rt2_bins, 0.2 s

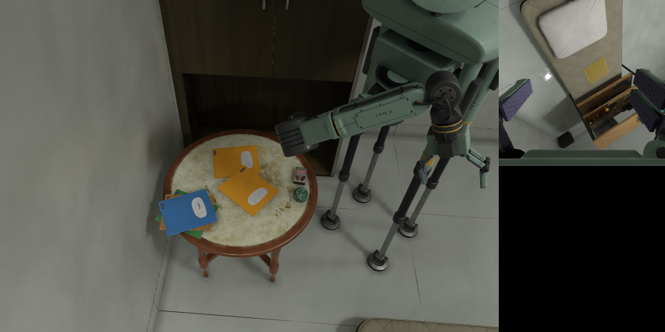R 403 294 1059, 6 49 -87, -37 82 43, 120. Base. Camera 1202 410 1933, -43 -45 -79, -72 69 0

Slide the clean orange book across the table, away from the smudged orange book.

0 148 87 167 176 106 142 0 128 128 128
